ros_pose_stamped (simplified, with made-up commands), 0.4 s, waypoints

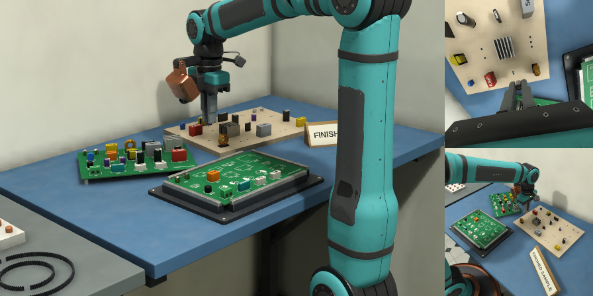R 569 -153 77, 0 0 -100, -98 21 0, 12. Base. Camera -585 1161 601, 61 -72 -33, -77 -64 -1
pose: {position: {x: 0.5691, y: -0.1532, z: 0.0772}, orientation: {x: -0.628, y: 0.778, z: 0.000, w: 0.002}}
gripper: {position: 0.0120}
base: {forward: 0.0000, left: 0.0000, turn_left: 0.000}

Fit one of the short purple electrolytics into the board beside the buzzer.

pose: {position: {x: 0.4452, y: -0.0315, z: 0.0893}, orientation: {x: -0.651, y: 0.759, z: 0.000, w: 0.000}}
gripper: {position: 0.0086}
base: {forward: 0.0001, left: 0.0000, turn_left: 0.000}
